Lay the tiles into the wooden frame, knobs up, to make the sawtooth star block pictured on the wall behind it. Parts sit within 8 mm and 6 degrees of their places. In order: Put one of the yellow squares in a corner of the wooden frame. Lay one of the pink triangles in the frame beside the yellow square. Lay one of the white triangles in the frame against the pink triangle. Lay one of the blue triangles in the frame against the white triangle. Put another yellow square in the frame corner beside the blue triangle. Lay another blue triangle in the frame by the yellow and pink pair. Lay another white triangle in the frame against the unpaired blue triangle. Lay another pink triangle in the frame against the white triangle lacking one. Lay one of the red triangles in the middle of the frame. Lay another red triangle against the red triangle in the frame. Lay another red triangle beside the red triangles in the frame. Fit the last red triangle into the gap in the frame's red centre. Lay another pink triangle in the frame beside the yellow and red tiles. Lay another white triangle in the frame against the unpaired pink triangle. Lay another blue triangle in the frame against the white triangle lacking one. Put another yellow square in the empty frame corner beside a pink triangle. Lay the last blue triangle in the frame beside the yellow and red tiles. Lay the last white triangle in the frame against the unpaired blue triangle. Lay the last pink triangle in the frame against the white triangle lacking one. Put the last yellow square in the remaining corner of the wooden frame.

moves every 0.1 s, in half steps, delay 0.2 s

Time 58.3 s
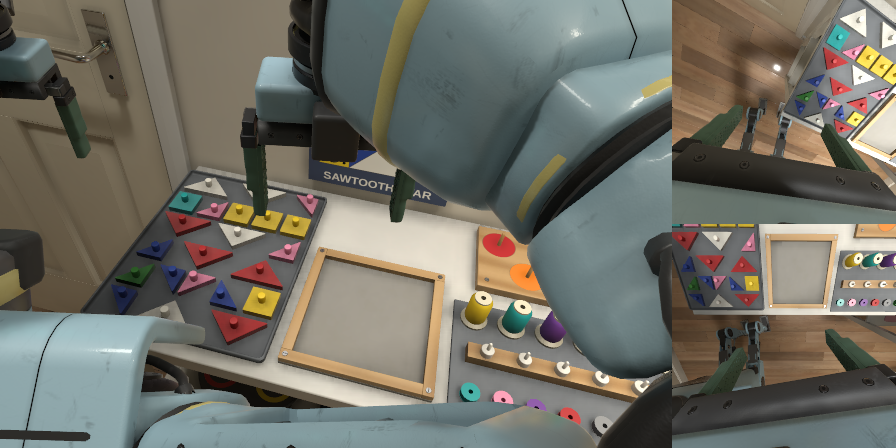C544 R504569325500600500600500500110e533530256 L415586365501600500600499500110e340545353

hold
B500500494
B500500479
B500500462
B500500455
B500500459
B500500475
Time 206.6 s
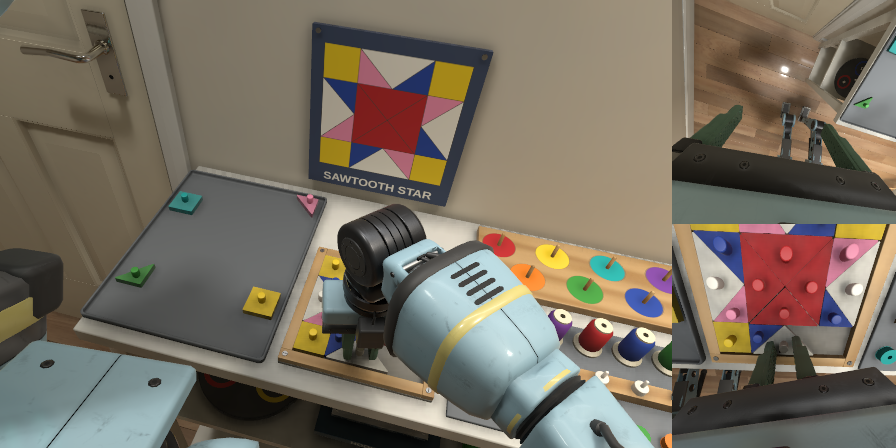C544 R518638331500600500600500504023e555580263 L367586370501600500599499486110e296556348

R496470513
R491480531500502500500
R486484558500504500500
R480484584500506500500
R476486595500506500500
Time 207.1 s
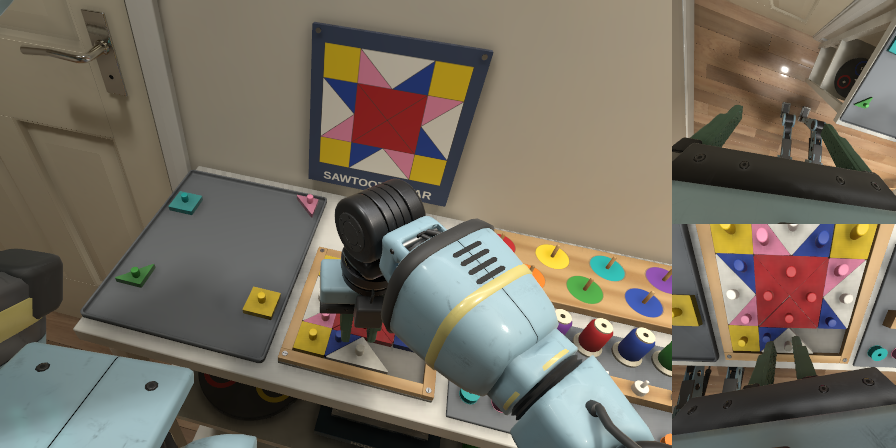C544 R516632338500600501600500503023e555582271 L367586370501600500599499486110e296556348

R473490597500506500500
R476492595500506500500e476510595
R476492595500508500500
R476494595500508500500
R476498595500506500500
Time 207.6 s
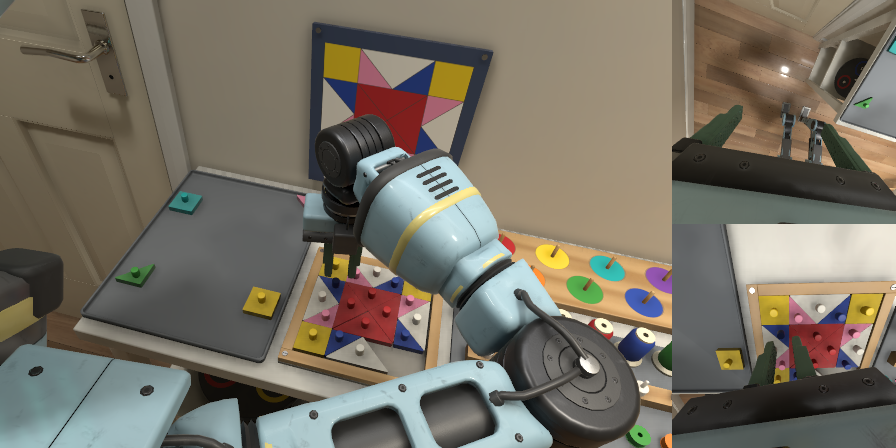C544 R510628364500600500600500496023e549586298 L367586370501600500599499486110e296555348

R478498596502506498500
R476498595502506498500
R476502593502506498500e444494578
R478504594502506500500e441490571
R481506588502506500500
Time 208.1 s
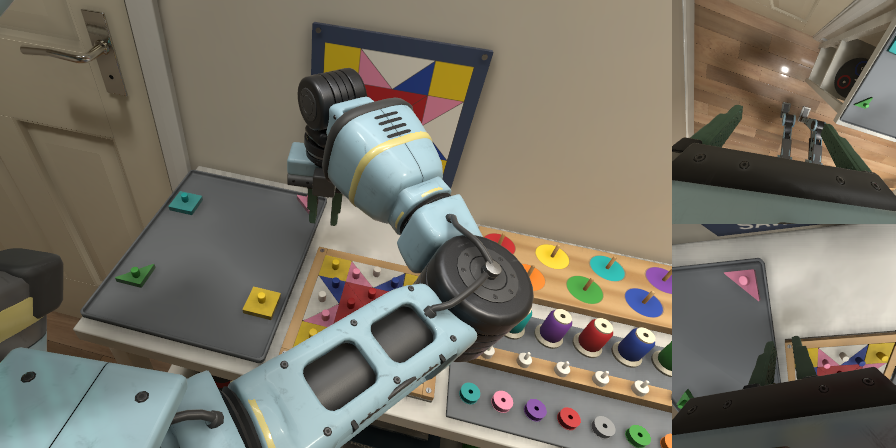C544 R502627390500600500600500490023e535587321 L367586370501600500599499486110e296556348

R483508576502504498500
R487512553500502498500
R493512531
R500508514502502500500
R501502504
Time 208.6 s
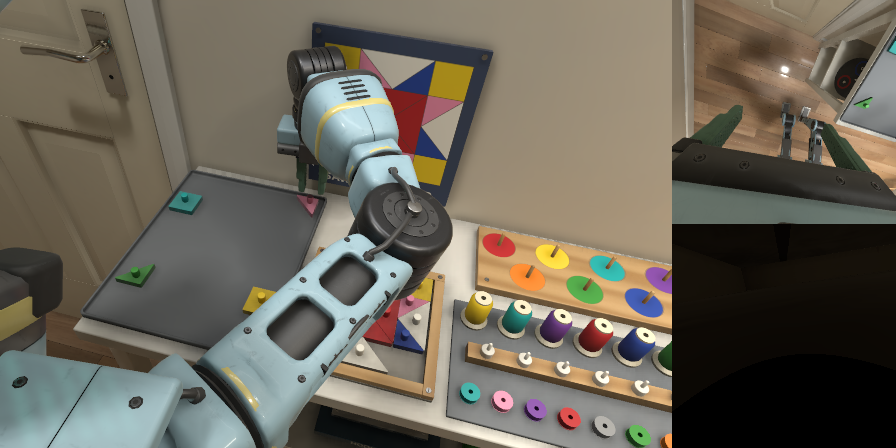C544 R498629407500600500599500487023e521586334 L367586370501600500599499486110e296555348

hold
hold
R497512495
R495522491
R497528493
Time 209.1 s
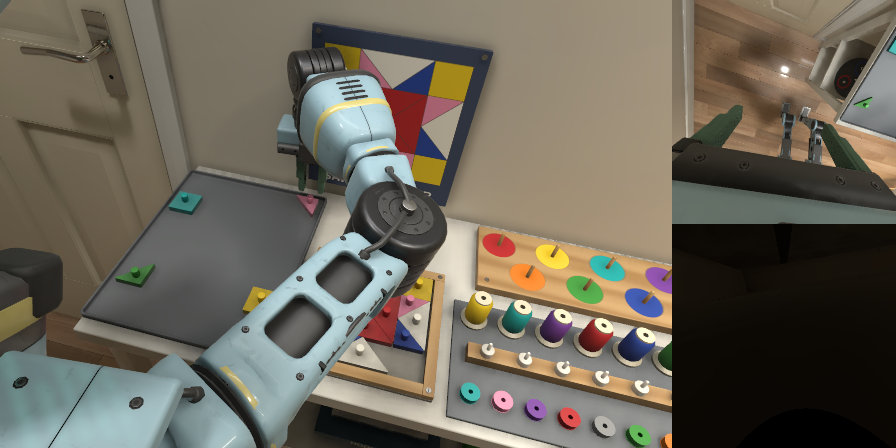C544 R498630408500600501599501486023e522587334 L367586370501600500599499486110e296555348

R498528498
R498524498
R498514500
R500506500
hold
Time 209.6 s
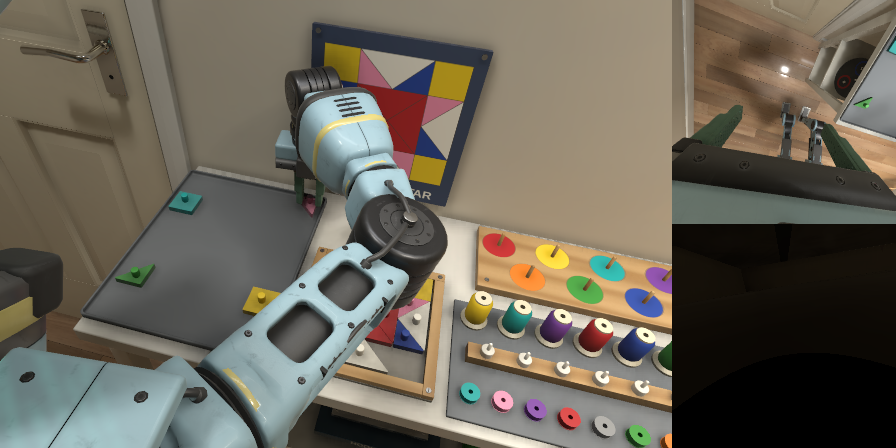C544 R497637407500600501599500486023e522590333 L367586370501600500599499486110e296555348

hold
R500498500500500500477
hold
hold
hold
hold
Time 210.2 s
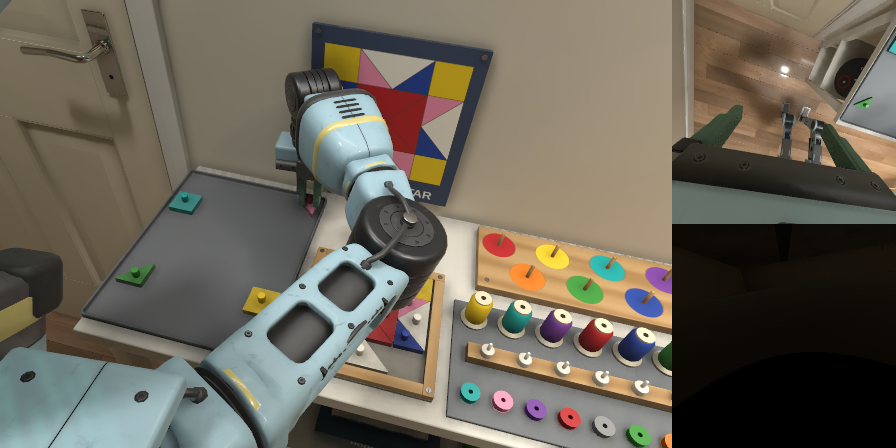C544 R497637407500600501599500486011e522590333 L367586370501600500599499486110e296555348

hold
R500490500
R500478500
R500466500
R502462498
R506470487
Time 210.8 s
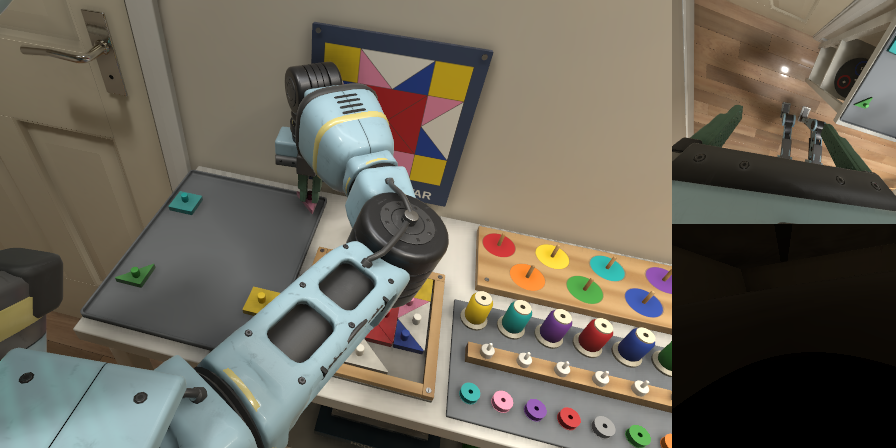C544 R497633407500600501599501486011e522588333 L367586370501600500599499486110e296555348

R511482471
R522490443e550496458
R532492418e568496435
R536492407
R537494405
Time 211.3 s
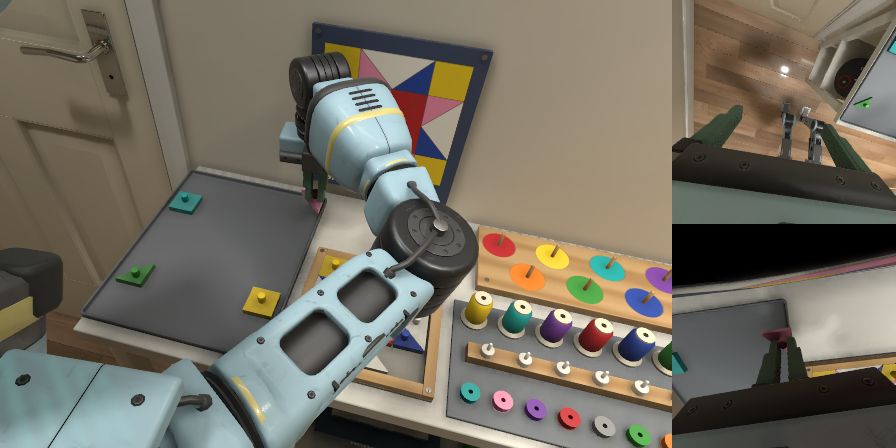C544 R502628395500600501599500486011e533586324 L367586370501600500599499486110e296556348

R537496405
R537498405
R537500405
R537502405
R537502405
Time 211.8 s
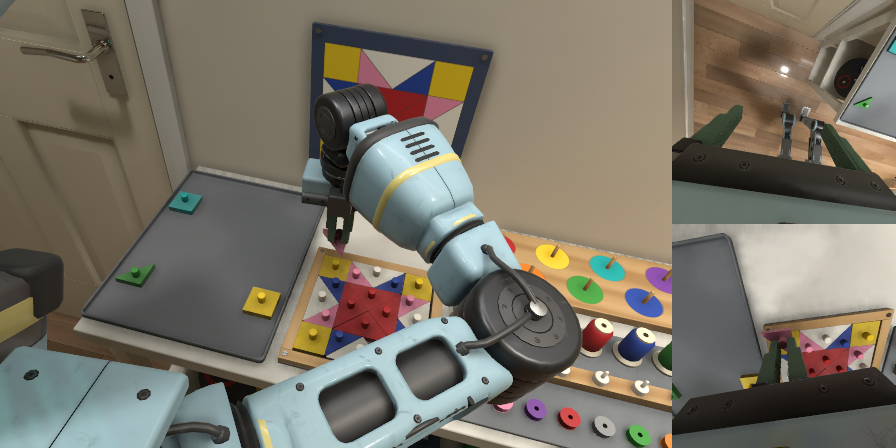C544 R512627369500600501599500486011e548587301 L367586370501600500599499486110e296556348

R536502407
R537502405
R536506407
R533508414
R531508426
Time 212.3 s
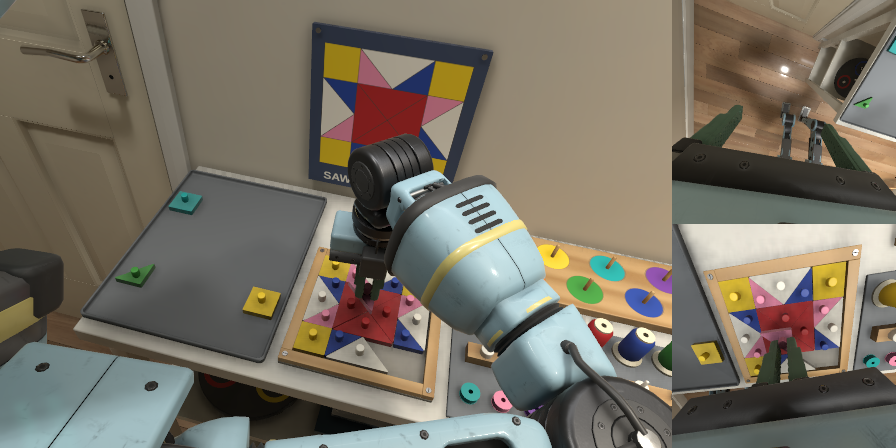C544 R522628344500600501599500486011e555582273 L367586370501600500599499486110e296556348

R521508447
R512508467
R504506487
R503502496
hold
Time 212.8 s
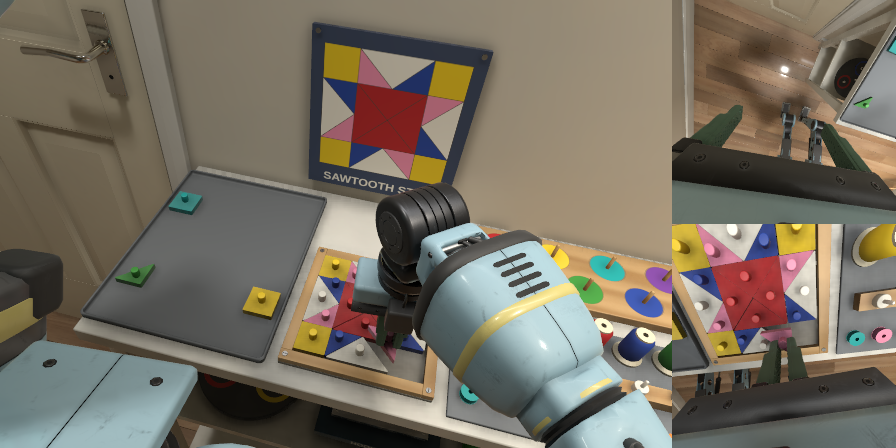C544 R527631331500600501599500486011e554578258 L367586370501600500599499486110e296556348

hold
R500514500
R500526500
R500524500
R500518500
R500514500
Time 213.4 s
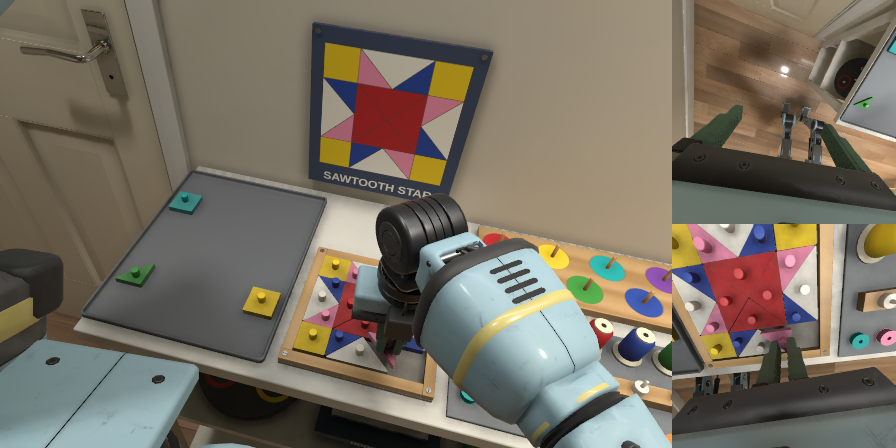C544 R527634331500600500599500486011e554578258 L367586370501600500599499486110e296556348

R498512500
R495510503
R493510505
R495508503
hold
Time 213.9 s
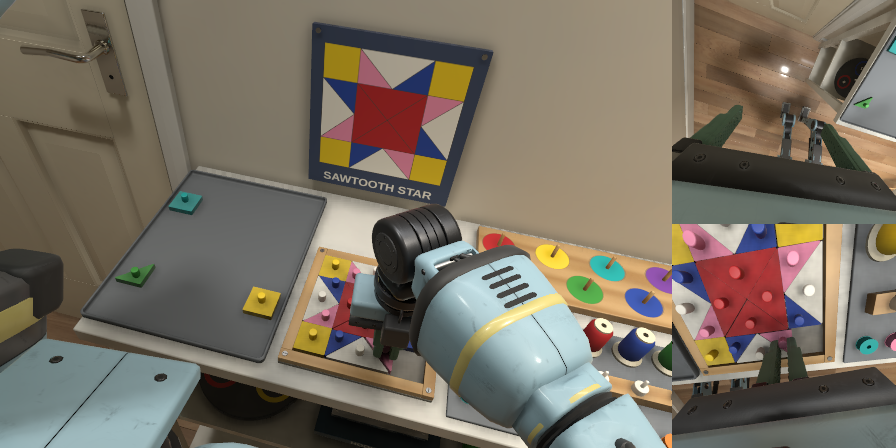C544 R526638332500600501599500486011e554578259 L367586370501600500599499486110e296556348

R500506500
hold
hold
R500500500
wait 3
R500500500500500500513
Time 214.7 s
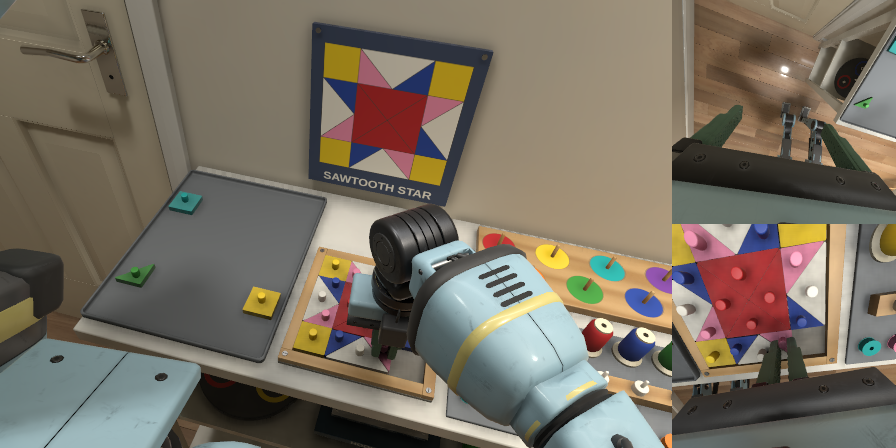C544 R526638332500600501599500486011e554579259 L367586370501600500599499486110e296556348

hold
hold
hold
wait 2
R500486500
R498472502
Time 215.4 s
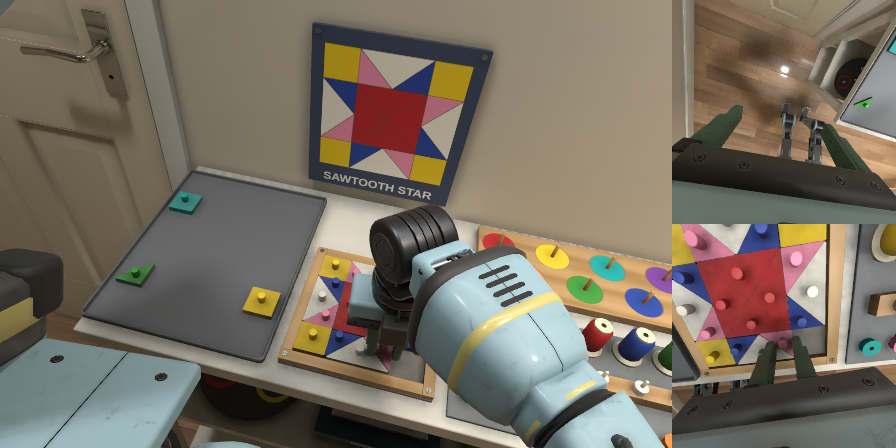C544 R526638332500600501599500486024e554579259 L367586370501600500599499486110e296556348

R487470506
R471476513
R445478527
R420478539
R409482543
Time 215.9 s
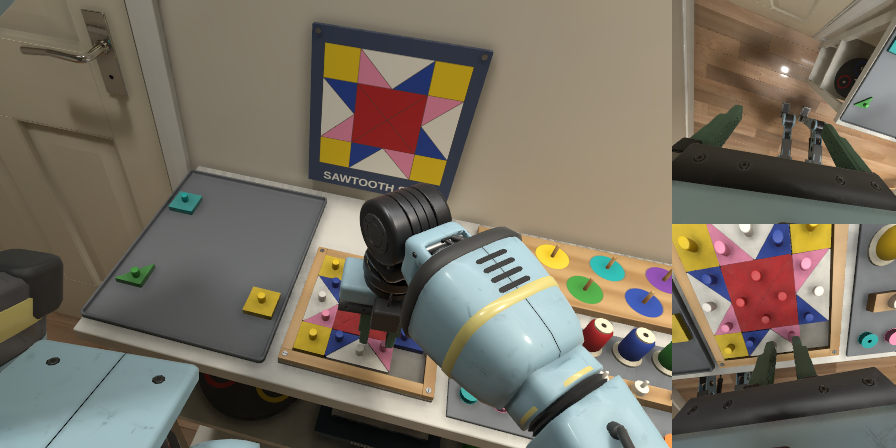C544 R520631335500600501599500486024e555580265 L367586370501600500599499486110e296556348

R407486545
R407490543500500502500e478522606
R410496541e473518601
R418500539e468520592
R429506535e466518579
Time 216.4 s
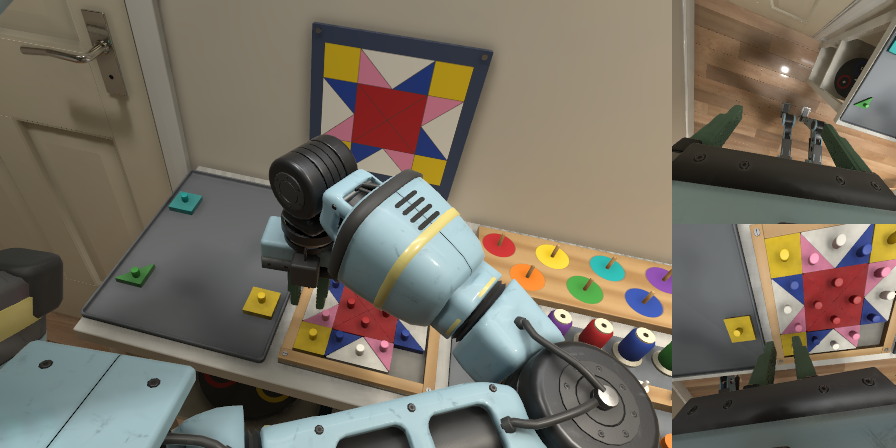C544 R495627346500600500599500486024e550587294 L367586370501600500599499486110e296555348

R447510525
R467512515
R487508506
hold
hold
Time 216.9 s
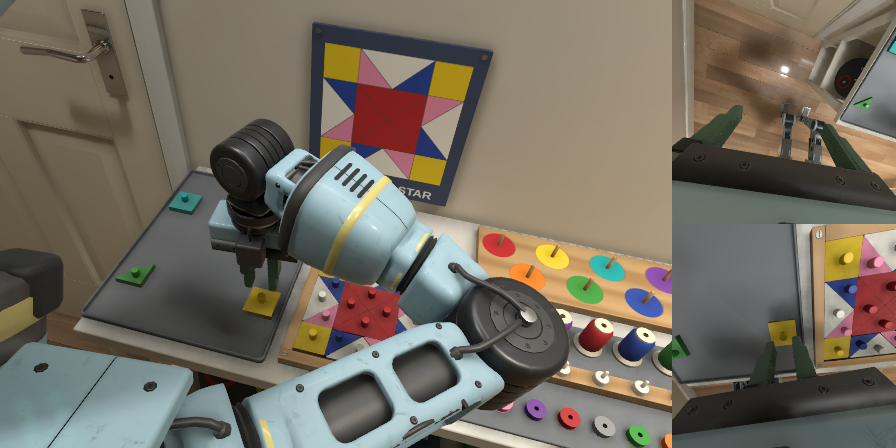C544 R483629352500600501599500486024e544591307 L367586370501600500599499486110e296556348

hold
R500514498
R501528496
R501534496
R500534498
R500528500
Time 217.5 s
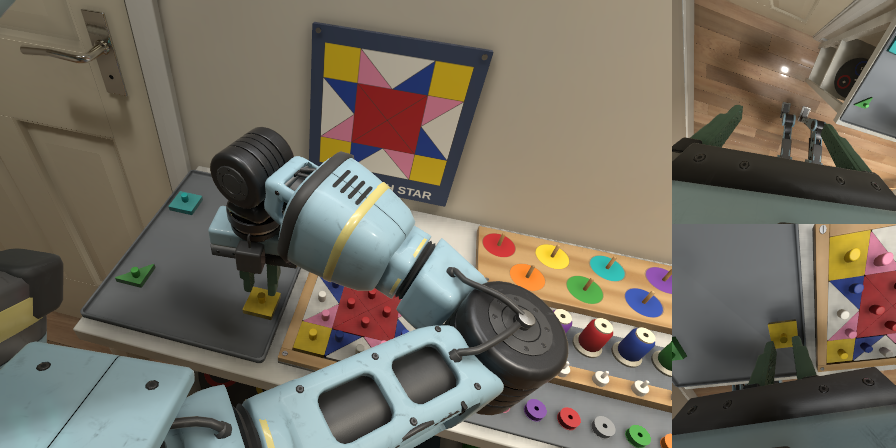C544 R483633352500600501599500486024e545593306 L367586370501600500599499486110e296556348

R500516500
R500508500
hold
hold
R500498500500500500477
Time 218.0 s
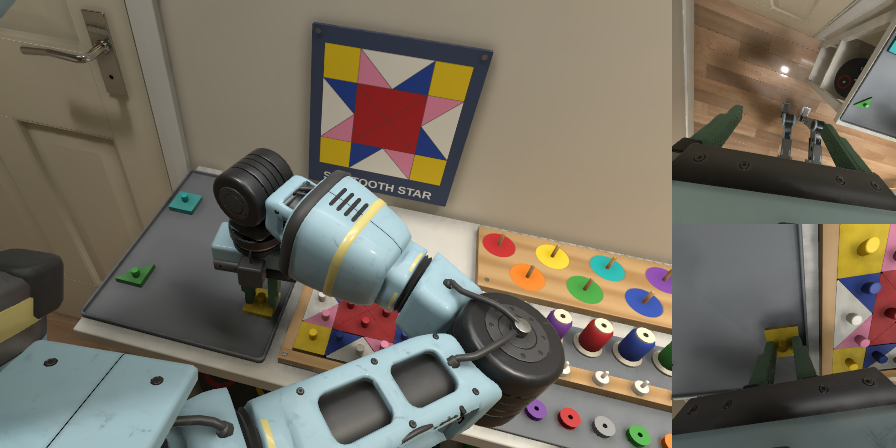C544 R483638352500600501599500486024e545595305 L367586370501600500599499486110e296556348

hold
R500500500
hold
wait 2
R500490500
R500478500
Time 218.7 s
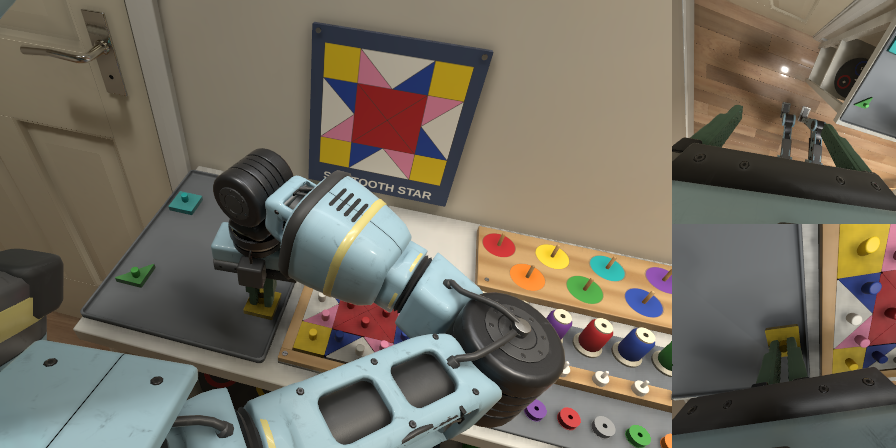C544 R483638352500600501599500486011e545595305 L367586370501600500599499486110e296556348

R500466500
R502462498
R513470496
R528480489
R555486477
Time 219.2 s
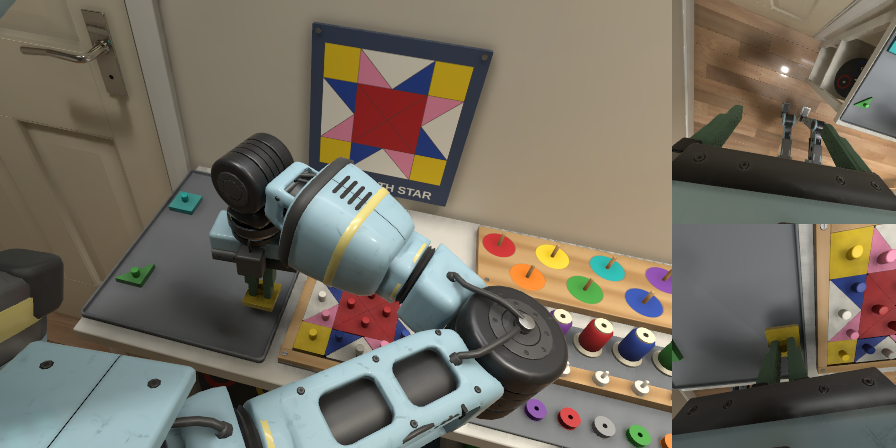C544 R483631351500600501599500486011e545592305 L367586370501600500599499486110e296556348

R577490464
R588494460
R590496459
R588496460500502498500
R588498460
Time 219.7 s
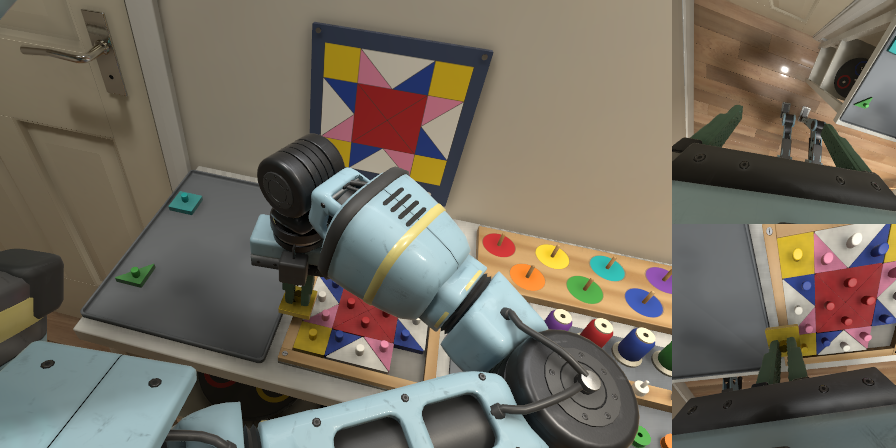C544 R501628343499600501599501486011e553586283 L367586370501600500599499486110e296556348

R588502460
R588504460
R581506463
R570508467
R550510478
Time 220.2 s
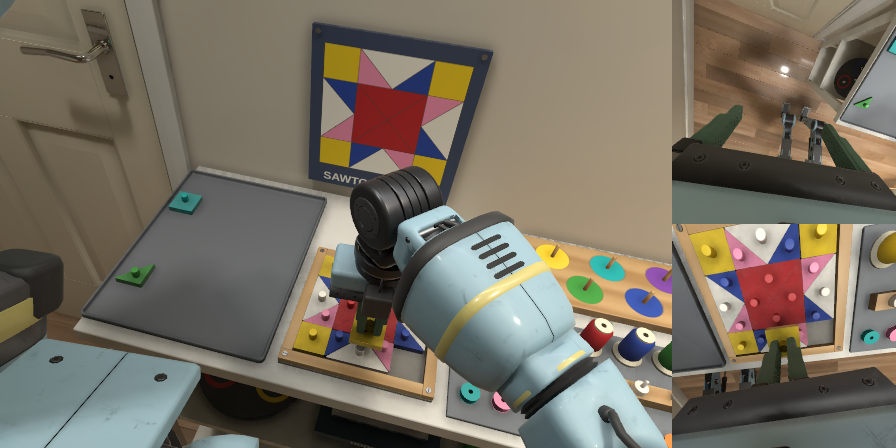C544 R525629333499600501599501485011e554577259 L367586370501600500599499486110e296556348

R531512487
R515508494
R505502497500500498500
hold
hold
